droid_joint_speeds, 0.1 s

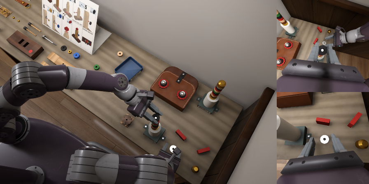R joints 70 20 57 102 111 42 1, 302 -434 50, 68 -1 -73, -2 -100 1, 55. L joints -50 36 5 87 66 32 85, 351 -322 261, -3 -71 -70, -100 5 -1, 29. Torso joints 760. Base. Camera 99 -408 1104, 35 22 -91, 45 -89 -4

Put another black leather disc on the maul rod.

[-0.14, 0.26, 0.08, -0.30, 0.18, 0.02, -0.06, 0.41, 0.00, 0.05, 0.15, 0.00, 0.29, -0.07, -0.35, 0.80, 0.000, 0.000, 0.000, 0.00]
